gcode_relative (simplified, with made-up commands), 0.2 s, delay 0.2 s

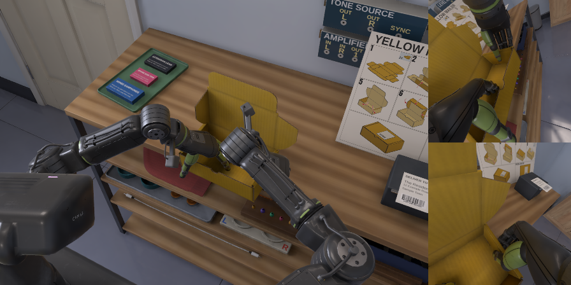R 549 -113 821, 18 33 -93, 45 -86 -22, 6, tips 16 38 122, 18 62 125, 3 56 124, -12 53 122, -28 55 109. L 507 37 800, -2 3 -100, -66 75 4, 96, tips 15 12 123, 21 -106 124, 4 -105 126, -13 -107 122, -28 -104 103. Base. Camera -51 -345 1704, 55 34 -76, 47 -88 -6

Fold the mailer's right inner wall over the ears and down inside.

T1 G91 G1 X-0.6 Y-1.2 Z-6.6 A-6.5 B-3.7 C0.2 S0.3
T2 G91 G1 X-0.3 Y0.1 Z0.2
